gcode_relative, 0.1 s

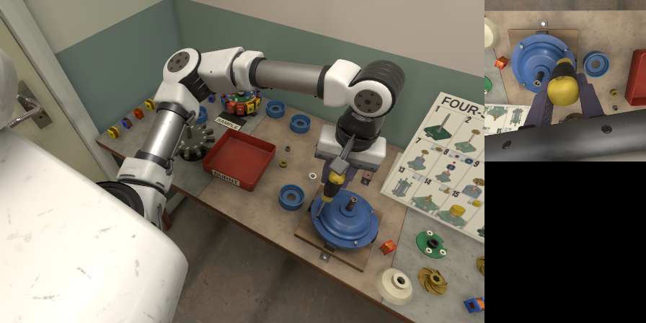R 583 -254 1033, -1 1 -100, -22 98 1, 30. Base. Camera 199 -266 1499, 54 34 -77, 53 -85 -1

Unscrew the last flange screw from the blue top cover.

G91 G1 X-0.6 Y-0.5 Z-0.6 A0.0 B-0.1 C-11.4 S20.3
